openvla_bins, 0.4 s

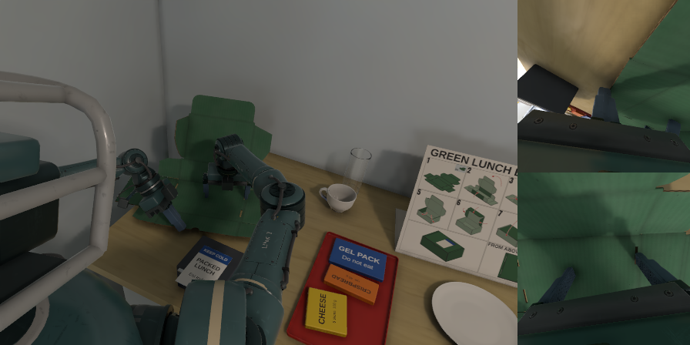R -98 66 1081, -11 63 77, 99 4 11, 109. L -209 141 942, 51 80 31, 8 -41 91, 0. Base. Camera 719, 9 -80 -59

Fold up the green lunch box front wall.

128 128 128 128 128 128 255 128 121 126 112 127 128 0 128 128 128
